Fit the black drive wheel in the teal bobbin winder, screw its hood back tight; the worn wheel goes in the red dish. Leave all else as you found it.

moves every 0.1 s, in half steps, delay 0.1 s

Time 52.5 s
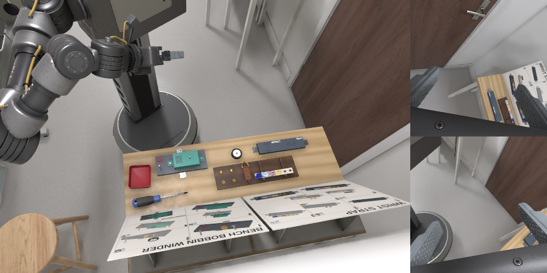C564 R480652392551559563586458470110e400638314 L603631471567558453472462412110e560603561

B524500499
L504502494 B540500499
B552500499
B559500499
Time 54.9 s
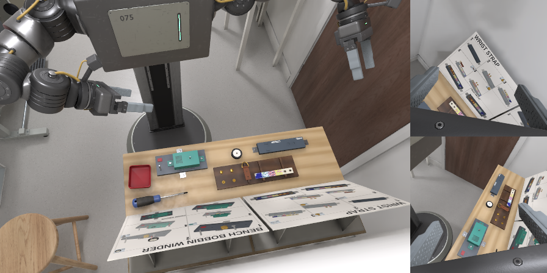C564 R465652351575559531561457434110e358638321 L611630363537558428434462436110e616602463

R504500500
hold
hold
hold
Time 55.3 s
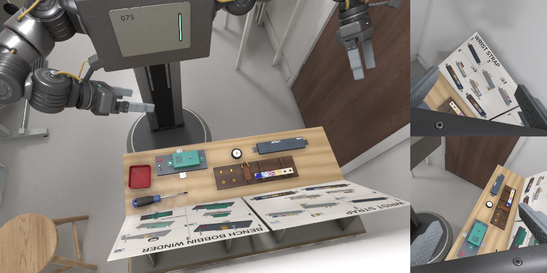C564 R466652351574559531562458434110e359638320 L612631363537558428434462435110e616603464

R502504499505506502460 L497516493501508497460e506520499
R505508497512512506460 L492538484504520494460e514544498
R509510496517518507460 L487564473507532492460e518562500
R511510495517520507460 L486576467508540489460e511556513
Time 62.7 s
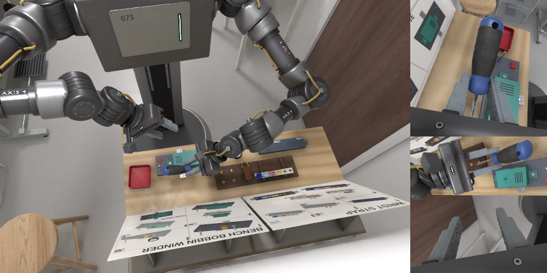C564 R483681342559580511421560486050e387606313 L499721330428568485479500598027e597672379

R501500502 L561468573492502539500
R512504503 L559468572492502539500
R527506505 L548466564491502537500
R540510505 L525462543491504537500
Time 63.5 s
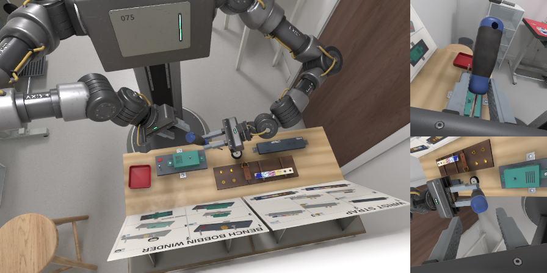C564 R493684343559580511421560486050e398608311 L509708346406528482482500598027e612674410

R504500503
hold
hold
hold
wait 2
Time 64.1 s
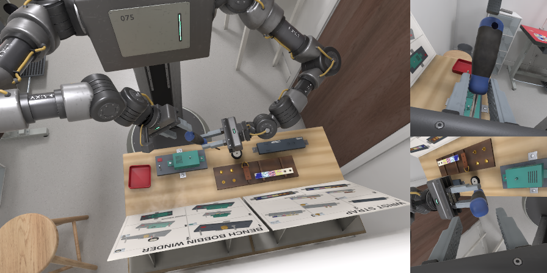C564 R494684344559580511421560485050e399608311 L509707346405526482482500598027e611675410

R500500500
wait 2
R512518503
R527538505
R537552507
R539552508
R537550507
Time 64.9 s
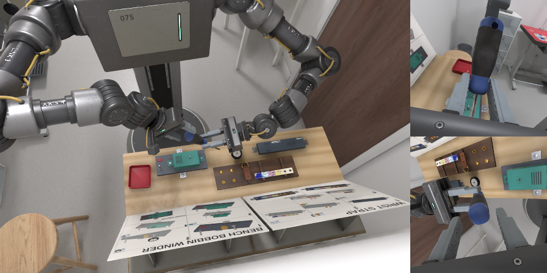C564 R499691344559580511421560485050e407616310 L509707346405526482482500598027e611675410

R534546506 L498498501
R529542506
R525536506
R515522504
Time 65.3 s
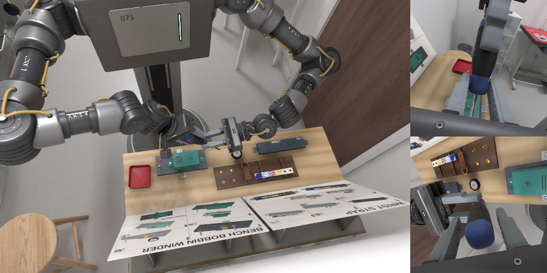C564 R505700346559580511421560485050e414624309 L508707346405526482482500598027e611675410

hold
hold
R498500501500502500460
R500500500500502500460
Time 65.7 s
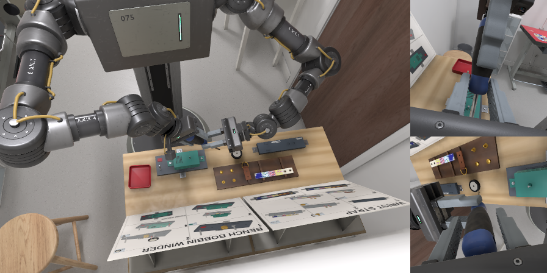C564 R507702346559580511421560485050e415625309 L508707346405526482482500598027e611675410

R500500500500500500460
hold
hold
R498500501500500500460
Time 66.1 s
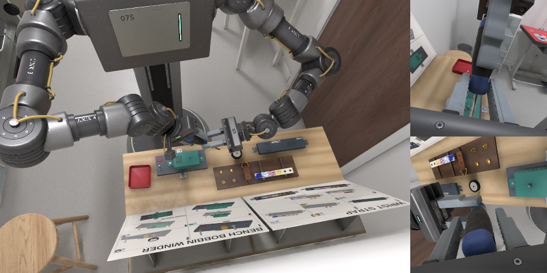C564 R507702346559580510421560486034e415625309 L509707346405526482482500598027e611675410

hold
hold
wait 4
L500500500500500500534
hold
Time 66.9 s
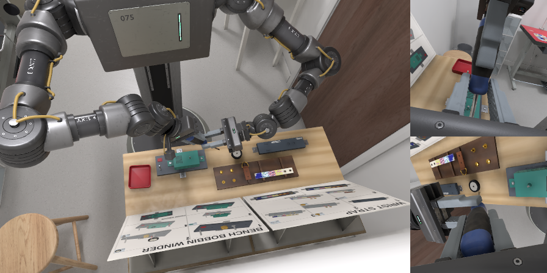C564 R507702346559580510421560486029e415625309 L508707346405526482482500598027e611675410

hold
hold
R500498500
hold
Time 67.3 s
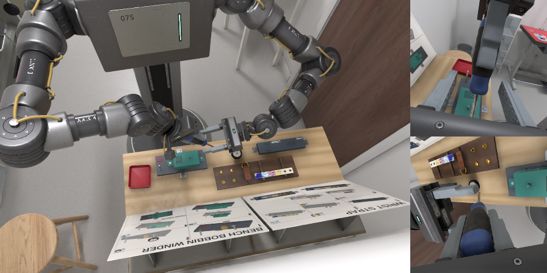C564 R507702346559580510421560486029e415625309 L508707346405526482482500598061e611675410

L510496502
L529492506
L557488508501500497522
L580490510503500492500
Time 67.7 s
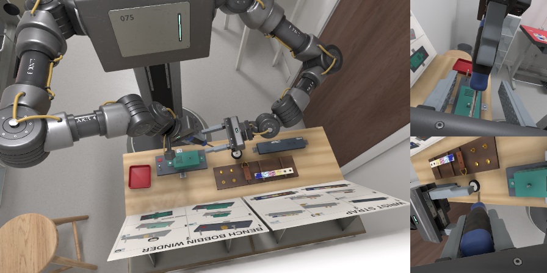C564 R507702346559580510421560486029e415625309 L514706347405527482482500598061e613672413

R501498502503506501500e505490502 L587500505503500483500
R502496499504518505500 L573520496505498473500
R502494499509532509500 L557534489509498467500
R503492501511544515500 L547540487510496464500
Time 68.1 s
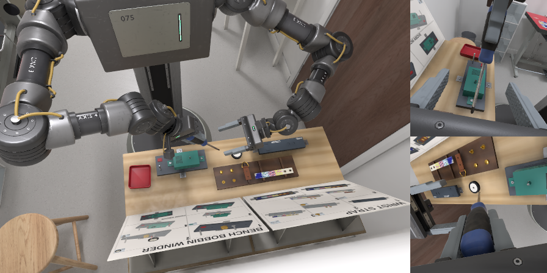C564 R507701346557582507418558496029e418622310 L528708347411541483481500598083e618664415

R501492502515550517500 L546542485509496463500
R504492503516552519500 L547542487509496463500
R502492504516554519500 L549540486509498463500
R501492502514556520500 L548540484510498460500
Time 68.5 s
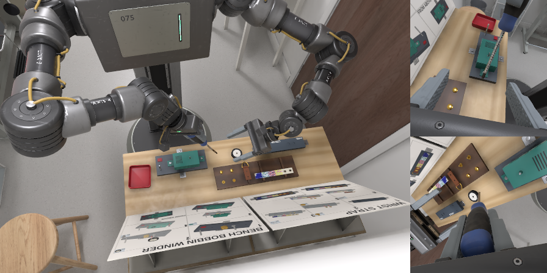C564 R507700346548588497417546530029e429614313 L537716344424563483478499598083e618661411

R499490503513556518500e564452532 L548540484510498460500
R501490502515554517500e558460532 L547538487509496463500
R500490504515554517500e550466530 L547538487509496463500
R500492504516554519500e547476529 L547538487509496463500
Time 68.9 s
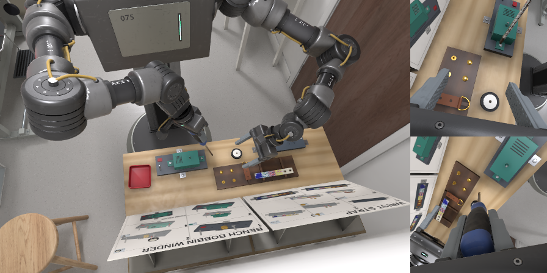C564 R507698347534594491429532563029e440606319 L547724341442581486476499597083e616658403

R500492504516554519500e544480528 L540532487509498467500
R500492504516556519500 L533524491505498473500
R501492506515556517500 L522514494503498483500
R501494506515554517500
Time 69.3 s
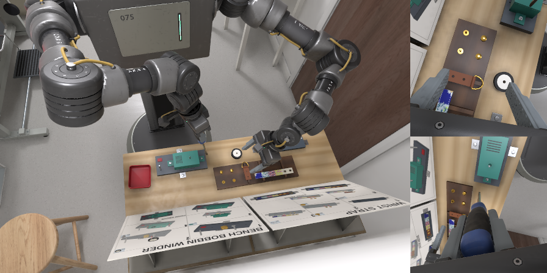C564 R507697348519598491455516588029e448603324 L554729339458590489474500597083e614657398

R504502505512550516500 L503500501501500497500
R505514502512544516500
R509526496511538513500
R510538493510534511500
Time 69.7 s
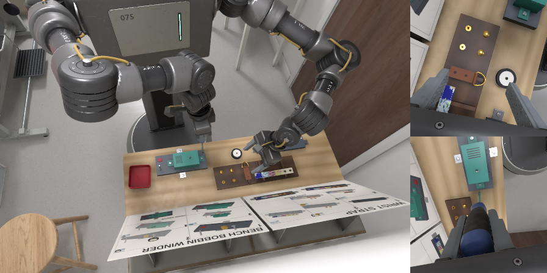C564 R509699348506600496483505598029e454606326 L554729339459591489474500597083e614657397

R512538492507530510500
R509534496506524508500
R507520497504516505500
hold
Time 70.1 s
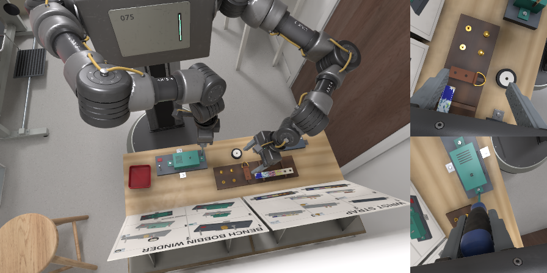C564 R511706347500600500500500600029e458613327 L554729339459591489474500597083e614657397

hold
hold
hold
R499508498 L500500500
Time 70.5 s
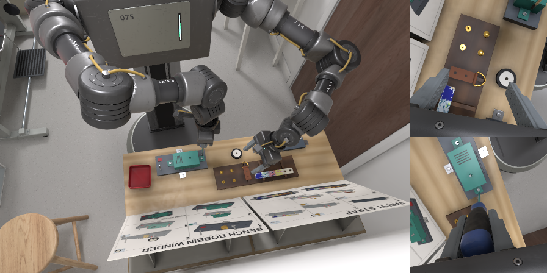C564 R511706347500600500500500600029e458613327 L554729339459591489474500597083e614657397

R496518497
R496522497
R496520497
R499518498
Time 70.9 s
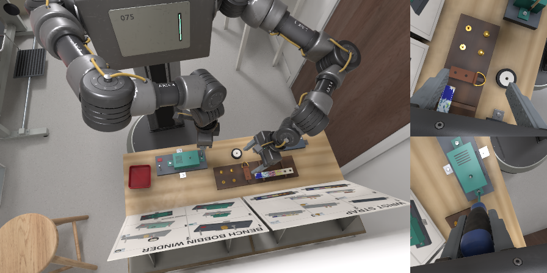C564 R510709346500600500500500600029e458616326 L554729339459591489474500597083e614657397

R500520500500496500500e506506504
R501512502500472500500
R500506500500444500500
R498504501500412500500
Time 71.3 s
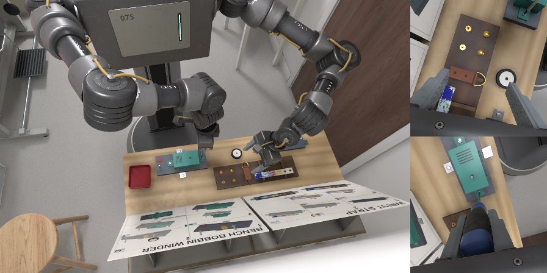C564 R510711346500600500483500599029e459615327 L554729339459591489474500597083e614657397

R500504500500390500500
R501504502500378500500e510470515
R501504502500376500500
R499504503500378500500e507484510
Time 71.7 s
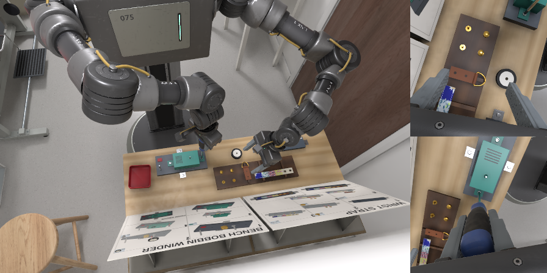C564 R511711346500600500420500560029e460610330 L554729339459591489474500597083e614657397

R499504503500376500500
R498504501500374500500e502506499
R498504501500376500500
R498504501500378500500e502508499
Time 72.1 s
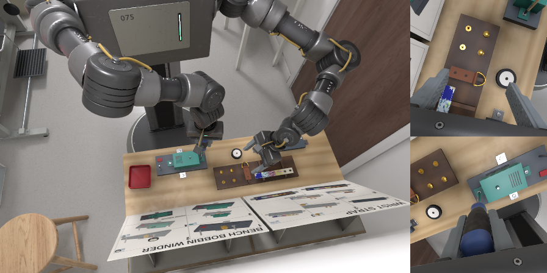C564 R511711347500600500402500482029e461609330 L554729339459591489474500597083e614657397

R498504501501376502500
R498504501500374500500e502508499
R497504499500376500500
R497504499500376500500e498508496
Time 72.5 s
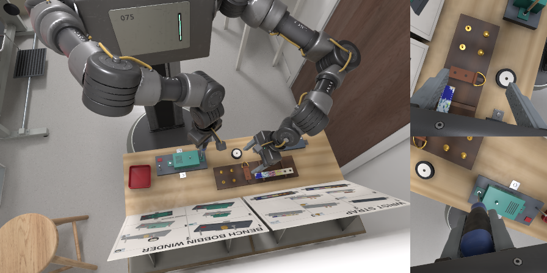C564 R511711347500600500447500415029e461608331 L554729339459591489474500597083e614657397

R497504499500376500500
R497504499500376500500e502508499
R497504499500376500500e498506496
R497504499500376500500e500514496
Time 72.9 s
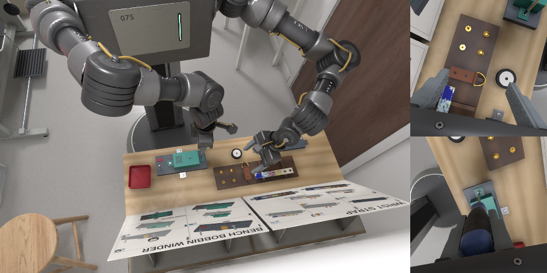C564 R510711347500600500536500407029e461608330 L554729339459591489474500597083e614657397

R497504499500376500500e503504501
R499504498500376500500e499504498
R499504498500380500500
R499504498500394500500e498508496
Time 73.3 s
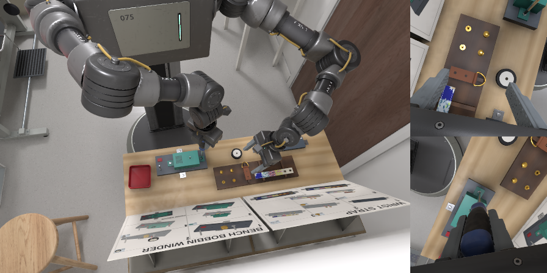C564 R510711347500600500588500453029e461608330 L554729339459591489474500597083e614657397

R499504498500414500500
R500504500500450500500
hold
hold
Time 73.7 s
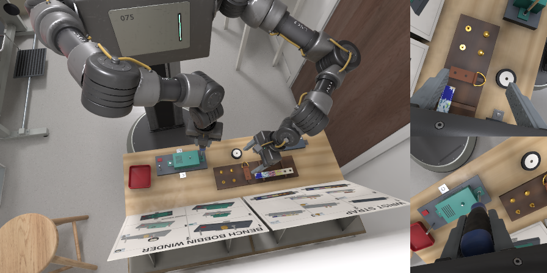C564 R510711347500600500600500491029e461608331 L554729339459591489474500597083e614657397

hold
R500496500
R500488500500504500500
R500488500500528500500
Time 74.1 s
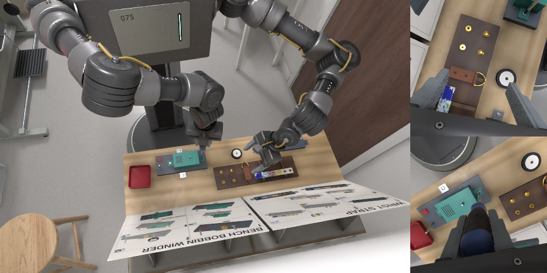C564 R510711347500600500600500491029e461607331 L554729339459591489474500597083e614657397

R498492501500558500500
R498498501500592500500
R500498500500612500500
R501500502500624500500
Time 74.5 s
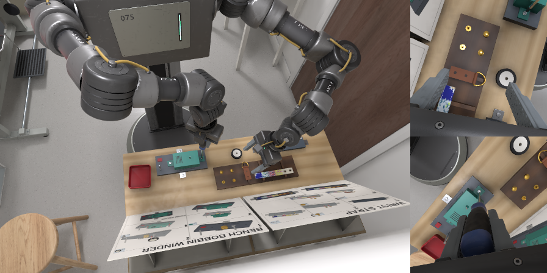C564 R510710347500600500581500441029e459611329 L554729339459591489474500597083e614657397

R501500502500626500500
R500500500500628500500
R500500500500626500500
R502500499498628501500e502510499
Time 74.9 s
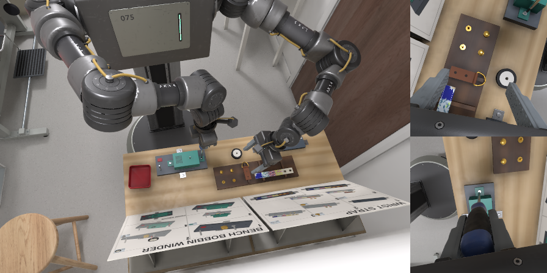C564 R510710347500600500509500400029e458617326 L554729339459591489474500597083e614657397

R500500500498628501500
R502498499498628501500e504492505
R501500502500628500500e500500500
R500500500500626500500e502488504
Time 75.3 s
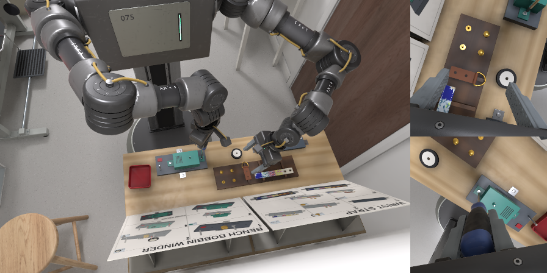C564 R511710347500600500430500429029e458617327 L554729339459591489474500597083e614657397

R499500498500626500500
R499498498500628500500e501494502
R499500498500626500500
R499498498500626500500e501492502
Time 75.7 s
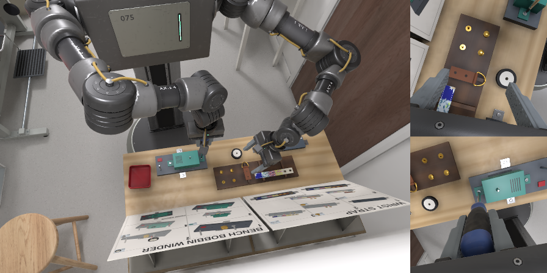C564 R511710346500600500400500505029e458617326 L554729339459591489474500597083e614657397

R500500500500628500500e496500497
R497498499500628500500e501496502
R498500501500626500500e500502500
R497498499500626500500e500500500
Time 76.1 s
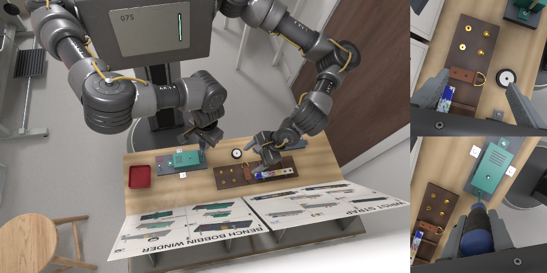C564 R510710346500600500438500579029e458617326 L554729339459591489474500597083e614657397

R497500499500626500500e500500500
R498500501500610500500
R498502501500586500500
R500508500500550500500
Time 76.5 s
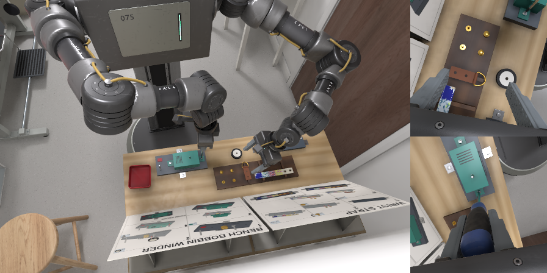C564 R510710346500600500508500600029e458619326 L554729339459591489474500597083e614657397

R499514498500516500500
R500512500500476500500e504496503
R498506501500442500500e505484506
R501504502500408500500
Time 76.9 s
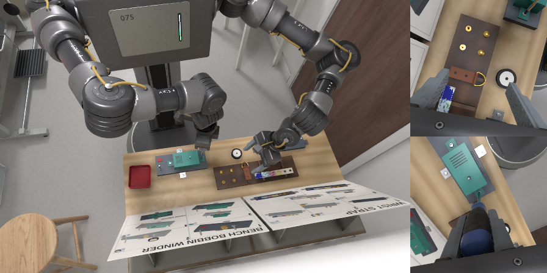C564 R510711346500600500500500600029e458619326 L554729339459591489474500597083e614657397

R501504502500384500500
R501504502500374500500
R501504502500370500500
R499504503500370500500
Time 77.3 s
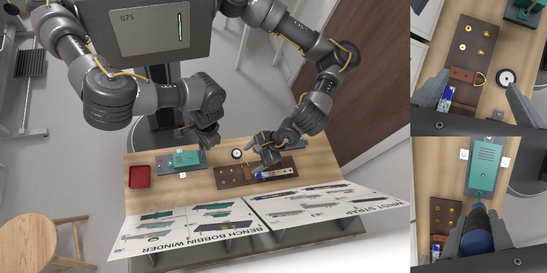C564 R511711346500600500429500570029e459614328 L554729339459591489474500597083e614657397

R499506503500370500500
R499506503500370500500
R498504501500370500500
R498506501500370500500e506490508
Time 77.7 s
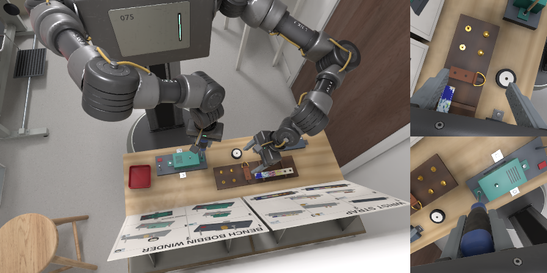C564 R511711347500600500400500492029e460609330 L554729339459591489474500597083e614657397

R498506501500370500500e502506499
R498504501500372500500
R498504501500370500500e502506499
R498504501500370500500
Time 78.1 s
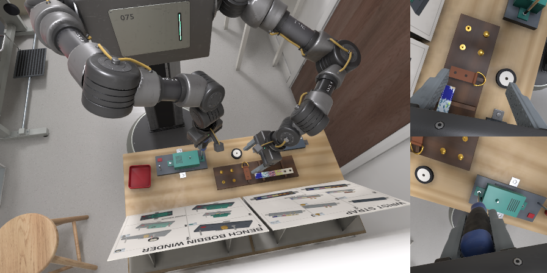C564 R510711347500600500441500420029e461608330 L554729339459591489474500597083e614657397

R498504501500370500500e502508499
R497504499500370500500e500502500
R497504499500370500500e498510496
R497504499500370500500
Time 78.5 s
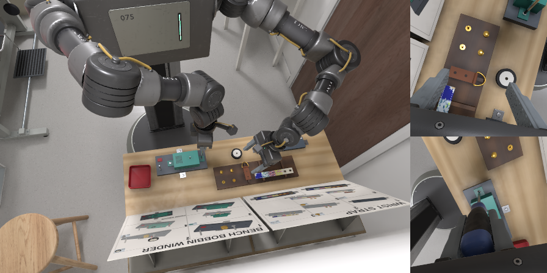C564 R510711347500600500523500403029e461608330 L554729339459591489474500597083e614657397

R497504499500372500500e498506496
R499504498500372500500
R499504498500374500500e503502501
R499506498500390500500e502508499
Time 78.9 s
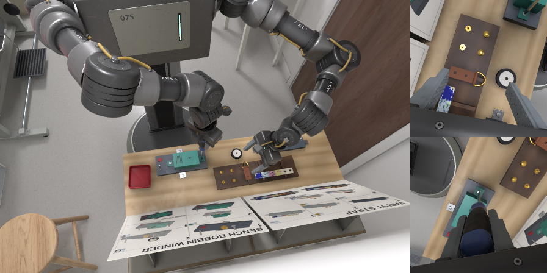C564 R510711347500600500588500452029e461607331 L554729339459591489474500597083e614657397

R500506500500412500500
R500506500500446500500
hold
hold
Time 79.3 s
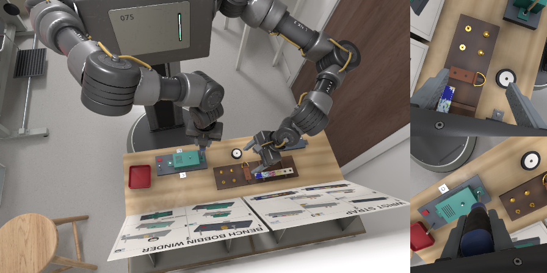C564 R510711347500600500600500491029e461607331 L554729339459591489474500597083e614657397

hold
R500496500
R500488500500504500500
R500488500500528500500
R498494501500558500500
